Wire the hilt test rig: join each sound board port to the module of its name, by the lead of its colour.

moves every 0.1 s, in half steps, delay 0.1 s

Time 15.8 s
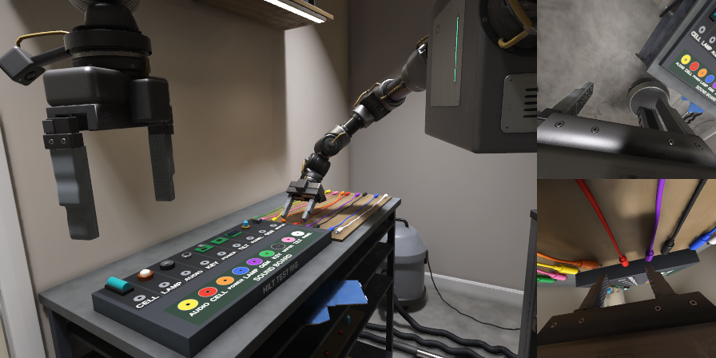C511 R516585507456563435583500444050e596498556 L466522333500600500525500597110e506429292

R500518500
R502510499
hold
hold
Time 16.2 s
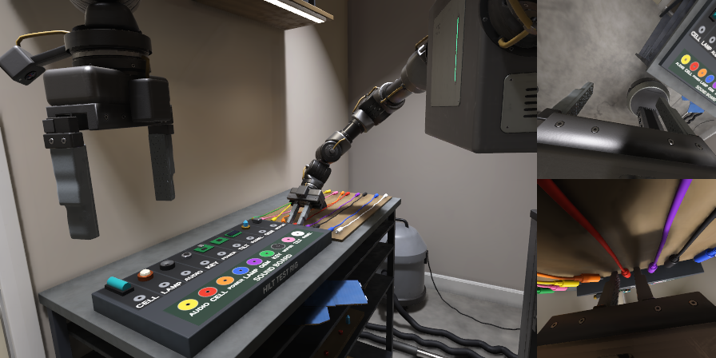C511 R516586507456562436582500443026e595500555 L466522333500600500525500597110e506429292

R501508502502500499475
hold
hold
hold
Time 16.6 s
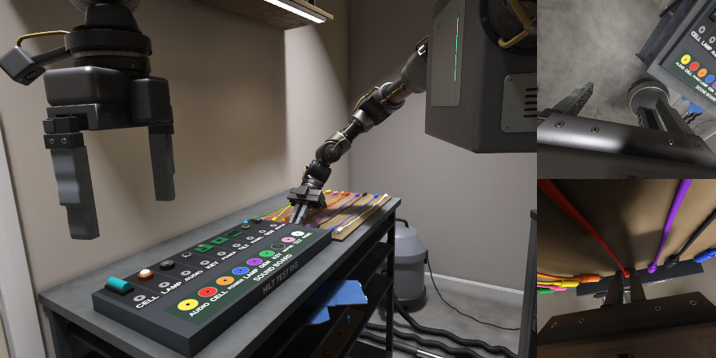C511 R516586507456562436582500443011e595500555 L466522333500600500525500597110e506429292

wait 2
R501490502
R500468500500502497500
R490434495496508493500
R485412489491516484500
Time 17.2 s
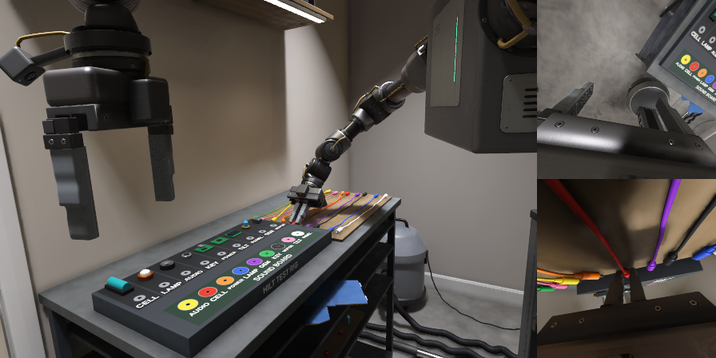C511 R516583507456563436582499442011e597496557 L466523333500600500525500597110e506429292

R479394481486526475500
R472388474482532470500
R464386470480536467500
R460392466480538467500
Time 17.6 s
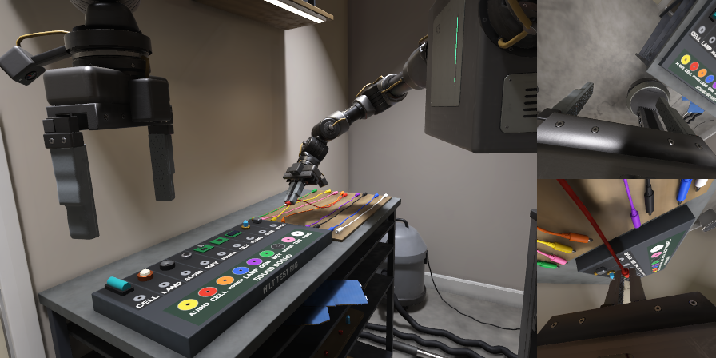C511 R511562503455564438568480429011e598488559 L466522333500600500525500597110e506429292

R456396461480538467500
R454396456478538469500e459468498
R449400454478538469500
R447402451478538469500
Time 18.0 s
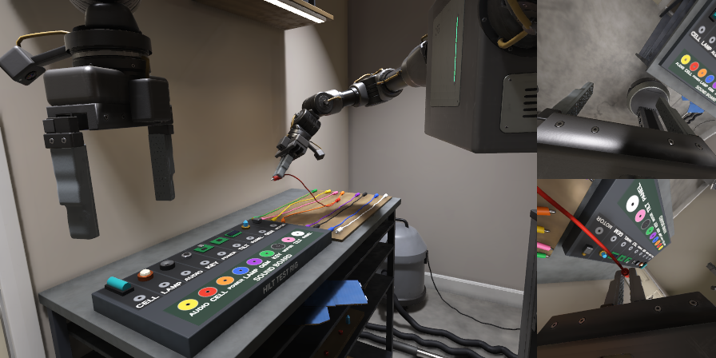C511 R502541495453566441540457420011e591482558 L466522333500600500525500597110e506429292

R447406448478538469500
R446408446478538469500
R443412443479538470500
R442414439479540470500
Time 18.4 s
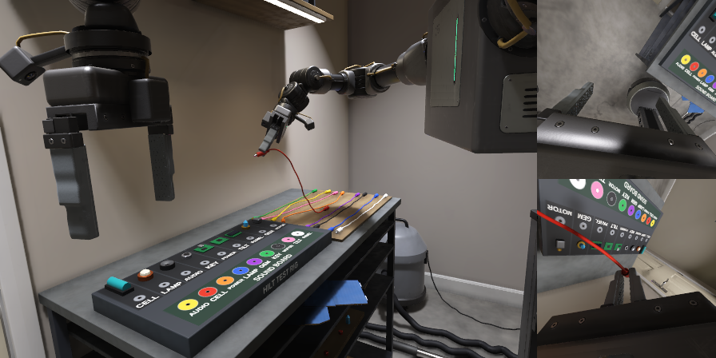C511 R491522485452567444508439421011e576477555 L466522333500600500525500597110e506429292

R441420435479540470500
R441426429479540470500
R439434423478540471500
R438446419478540471500e409460438
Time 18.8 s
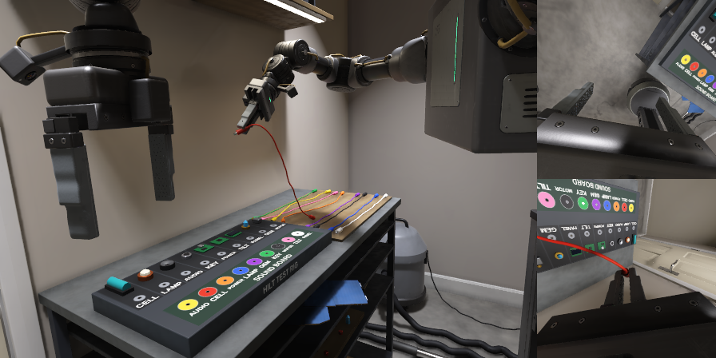C511 R480506472451570447474431433011e557469545 L466522333500600500525500597110e506429292

R436460410478540471500e407464427
R434476406478542471500e410470417
R436502402476542473500
R437522403478542474500
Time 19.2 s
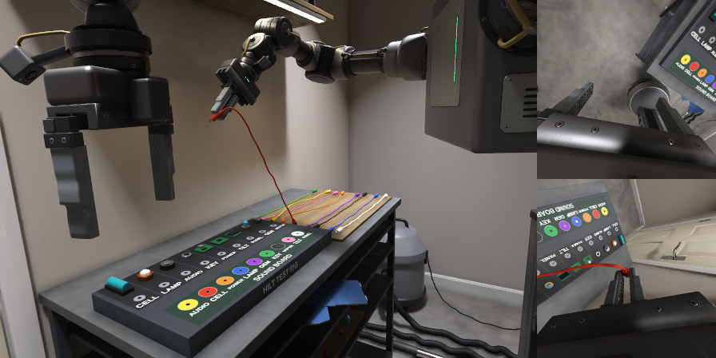C511 R466499454451571450444430455011e539464529 L466523333500600500525500597110e506430292

R444544408478540474500
R448560413478542474500
R452576417478542474500
R456582422478542474500
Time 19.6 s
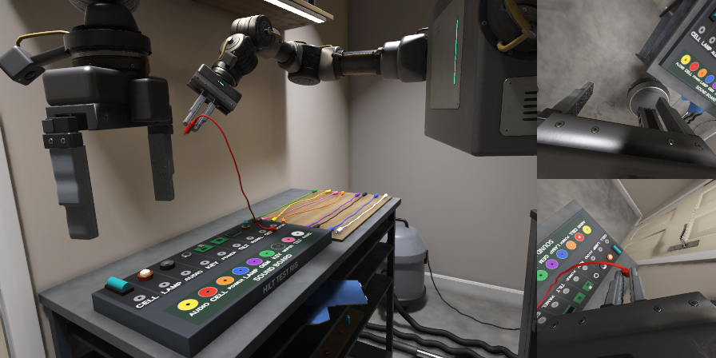C511 R455508435450573453423438485011e526470512 L466522333500600500525500597110e506430292

R460590426476542476500
R461594431476544476500
R465600435478544477500
R466602437478542477500
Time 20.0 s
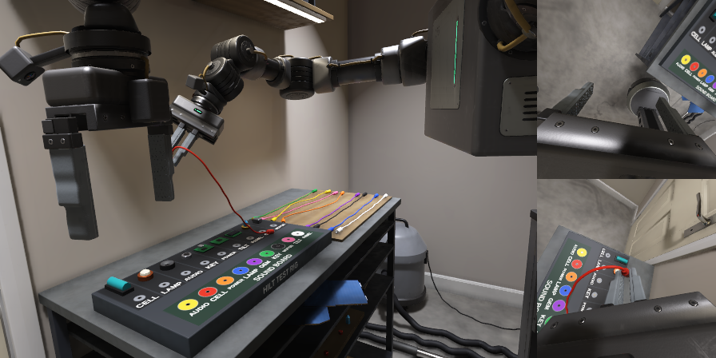C511 R447526420450574456414453518011e520482496 L466522333500600500525500597110e506430292

R468604438478542477500
R470604441478544477500
R472606443476544478500e500558415
R474608446476544478500e506558410
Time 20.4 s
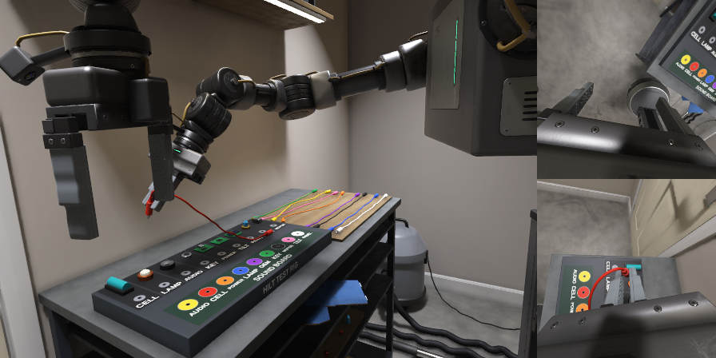C511 R440546408450576459417472549011e518495478 L466523333500600500525500597110e506430292

R478604456477544480500e511554411
R484598466477542480500
R490578479480538483500
R496558490485530486500
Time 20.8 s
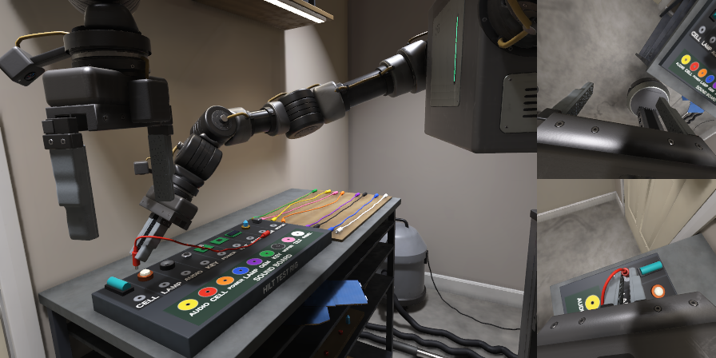C511 R436566399449577461433493574011e521504462 L466523333500600500525500597110e506429292

R499536498491518492500
R498518501
R500506503
hold
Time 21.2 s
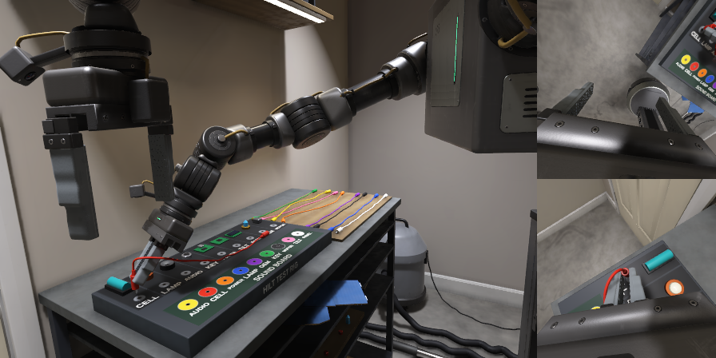C511 R436572398449577463441500581011e522507459 L466522333500600500525500597110e506429292

hold
hold
R502508506
R506514510
R506516510
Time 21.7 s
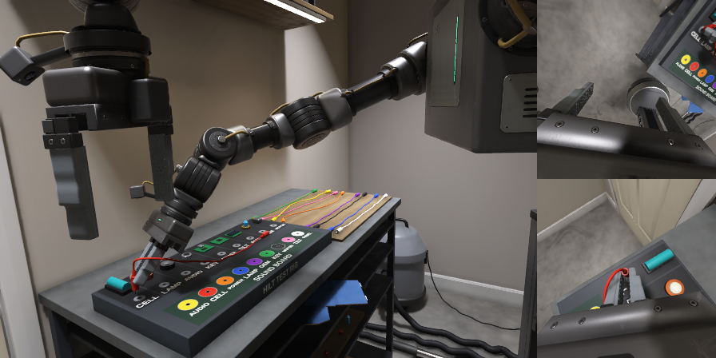C511 R436574398449578463441500581011e522508460 L466522333500600500525500597110e506429292

R501512504
R498514501
R502516499
R503520500
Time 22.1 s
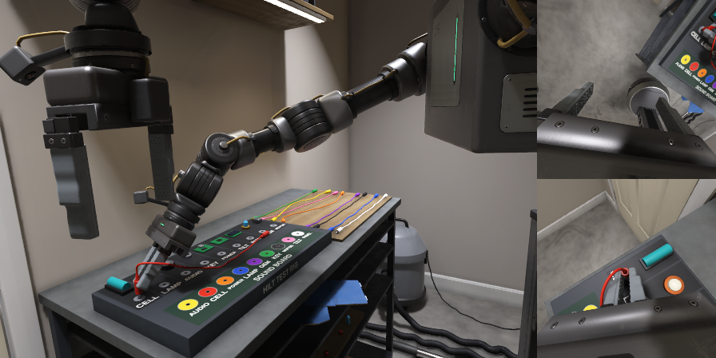C511 R436576399449577462441500581011e523509460 L466522333500600500525500597110e506429292

R503524500
R501528502
R501530502
R501530502
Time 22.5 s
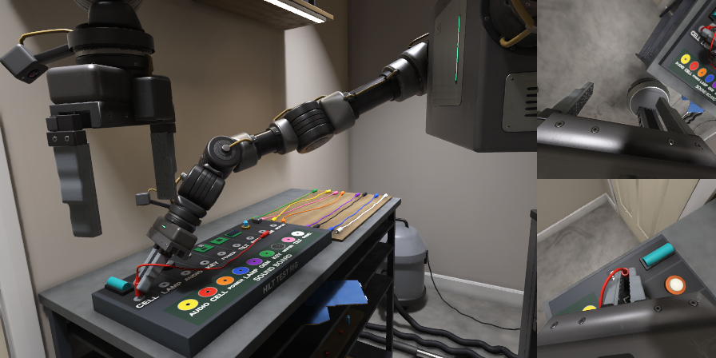C511 R437577399447576462441500581011e523510459 L467522333500600500525500597110e506429292

R501530502
hold
hold
R503534503
R504540502
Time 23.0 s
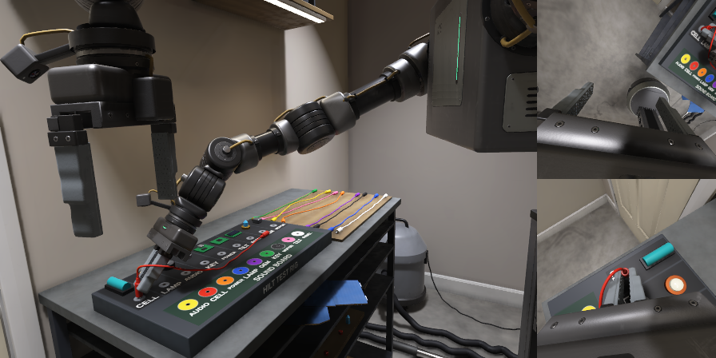C511 R437577399447576462441500581011e523510460 L467522333500600500525500597110e506429292

R504544502
R504546502
hold
R504542502
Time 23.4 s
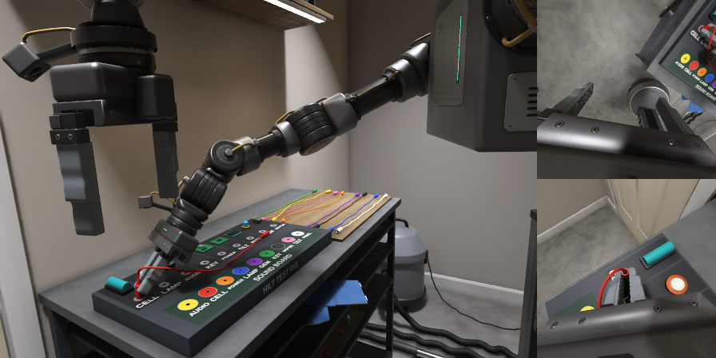C511 R437578399446575461441500581011e524511460 L467522333500600500525500597110e506429292

hold
hold
R501524502
R500508500
R500500500
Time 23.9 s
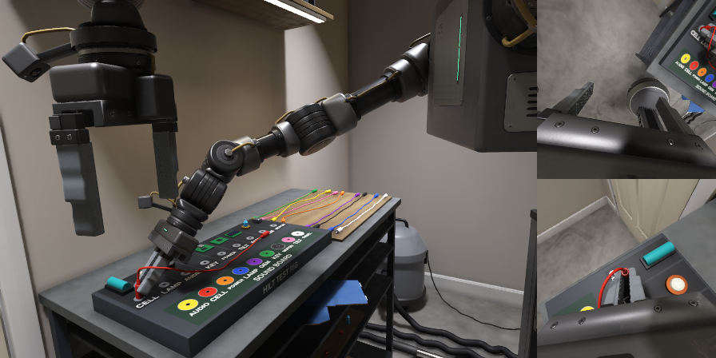C511 R437578399447576462441500581011e523511459 L467522333500600500525500597110e506429292

R502496499
hold
hold
R501496502 L501500502
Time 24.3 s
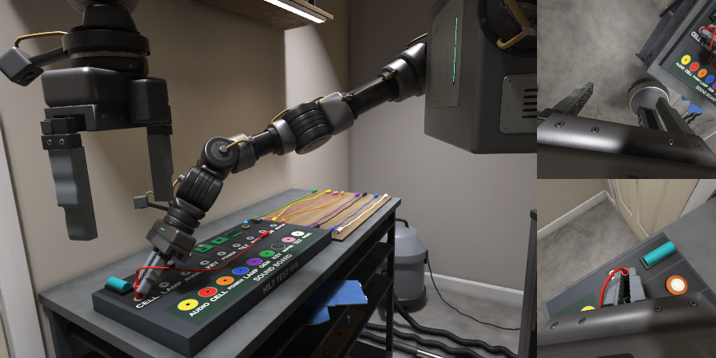C511 R436578399449578463441500581011e523510458 L466522333500600500525500597110e506429292

R502496499 L502500499
hold
R502496499500500500511
L501500502
